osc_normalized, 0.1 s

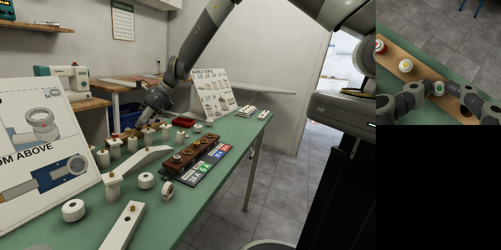R 596 -452 60, 52 -19 -83, -28 -96 4, 16, tips 0 -20 175, 30 116 164, 0 19 177, -30 117 164. Base. Camera 637 325 340, -29 -89 -34, -96 28 7

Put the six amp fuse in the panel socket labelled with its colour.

[-0.002, 0.001, 0.070, -0.004, 0.005, 0.008, 0.99, 0.000, 0.000, 0.000, 0.000, -0.014, 0.007, 0.000, 0.000, 0.000, 0.000, -0.014, 0.007, 0.000, 0.000, 0.000]
